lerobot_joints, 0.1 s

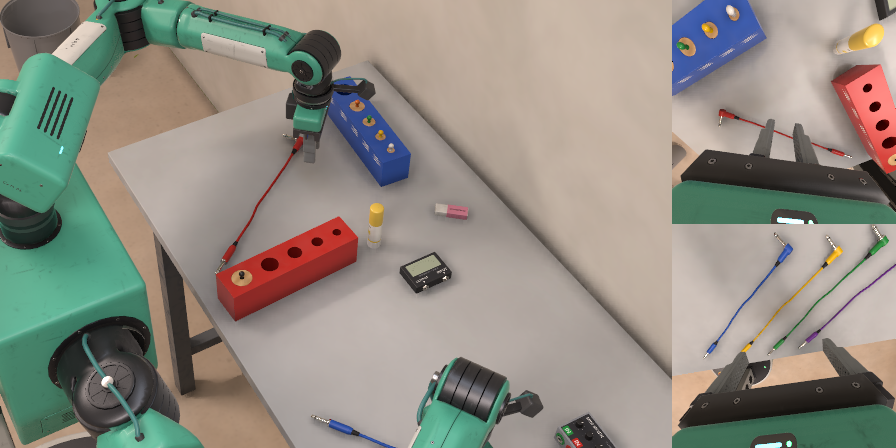R joints 104 88 -93 120 -84 100 -148, 425 -474 965, 0 0 -100, 0 -100 0, 110. L joints 87 43 -81 101 89 -97 18, 592 206 927, 0 0 -100, -65 -76 0, 28. Torso joints 544. Base. Camera -82 -957 2205, 36 57 -74, 87 -50 4
{"right_j1.pos": 104.0, "right_j2.pos": 88.1, "right_j3.pos": -92.5, "right_j4.pos": 119.6, "right_j5.pos": -83.9, "right_j6.pos": 99.7, "right_j7.pos": -148.0, "right_grip.pos": 100, "left_j1.pos": 87.1, "left_j2.pos": 42.7, "left_j3.pos": -81.1, "left_j4.pos": 101.0, "left_j5.pos": 89.0, "left_j6.pos": -97.2, "left_j7.pos": 17.5, "left_grip.pos": 25, "t1.pos": 543.7, "forward.pos": 0.0, "left.pos": 0.0, "turn_left.pos": 0.0}

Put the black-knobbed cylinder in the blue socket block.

{"right_j1.pos": 103.9, "right_j2.pos": 88.2, "right_j3.pos": -92.6, "right_j4.pos": 119.6, "right_j5.pos": -83.9, "right_j6.pos": 99.5, "right_j7.pos": -148.1, "right_grip.pos": 100, "left_j1.pos": 86.5, "left_j2.pos": 41.9, "left_j3.pos": -80.8, "left_j4.pos": 108.5, "left_j5.pos": 90.0, "left_j6.pos": -97.3, "left_j7.pos": 25.9, "left_grip.pos": 25, "t1.pos": 544.6, "forward.pos": 0.0, "left.pos": 0.0, "turn_left.pos": 0.0}
